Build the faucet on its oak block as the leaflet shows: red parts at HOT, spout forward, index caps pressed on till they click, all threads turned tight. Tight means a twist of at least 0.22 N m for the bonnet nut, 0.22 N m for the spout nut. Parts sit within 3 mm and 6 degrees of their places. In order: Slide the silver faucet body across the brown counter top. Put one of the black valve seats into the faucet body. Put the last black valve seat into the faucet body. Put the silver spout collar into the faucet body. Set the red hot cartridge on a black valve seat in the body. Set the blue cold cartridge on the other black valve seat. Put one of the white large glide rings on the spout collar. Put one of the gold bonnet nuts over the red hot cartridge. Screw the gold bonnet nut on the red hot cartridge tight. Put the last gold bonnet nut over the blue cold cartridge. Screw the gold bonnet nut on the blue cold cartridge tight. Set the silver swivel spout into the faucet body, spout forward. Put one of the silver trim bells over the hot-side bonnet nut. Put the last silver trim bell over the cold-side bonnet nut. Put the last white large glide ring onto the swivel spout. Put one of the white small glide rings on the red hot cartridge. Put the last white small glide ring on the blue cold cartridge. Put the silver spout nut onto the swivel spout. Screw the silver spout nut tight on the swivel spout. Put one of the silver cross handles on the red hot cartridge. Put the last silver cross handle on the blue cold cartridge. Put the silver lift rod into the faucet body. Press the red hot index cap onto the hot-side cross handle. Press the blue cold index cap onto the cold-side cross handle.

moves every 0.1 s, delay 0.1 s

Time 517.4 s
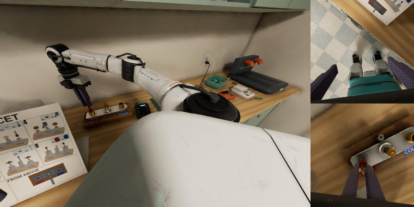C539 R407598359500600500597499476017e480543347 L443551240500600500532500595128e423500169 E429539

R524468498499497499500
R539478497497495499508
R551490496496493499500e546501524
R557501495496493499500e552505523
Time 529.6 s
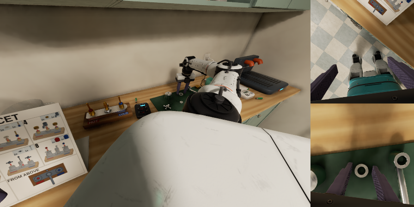C539 R554626429498599515599500516051e571549346 L443551240500600500532500595128e423500169 E429539

hold
R500500500500500500460
R500500500500500500460
R500500500500500500460
R500500500500500500460
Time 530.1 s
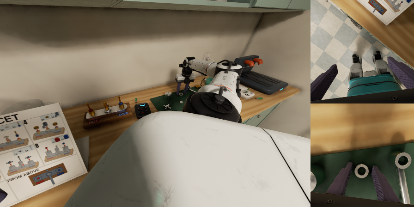C539 R554627429498599515599500516047e571549346 L443551240500600500532500595128e423500169 E429539

R500500500500500500490
R500500500500500500490
R500500500500500500490
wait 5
R495489498e503501497
R489478494e506500495
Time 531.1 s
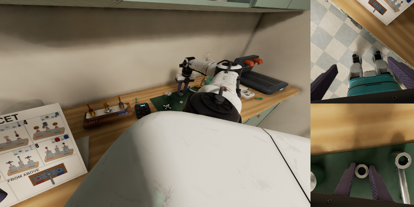C539 R554626429498599515599500516035e571549346 L443551240500600500532500595128e423500169 E429539

R476472487
R464471480
R457470476
R455470475499501500500
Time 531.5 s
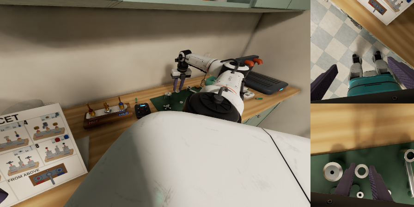C539 R542614422498599516599500516035e574548343 L443552240500600500532500595128e423500169 E429539

R452473475
R450476475e490499508
R449479475e486500511
R448481475e482500513
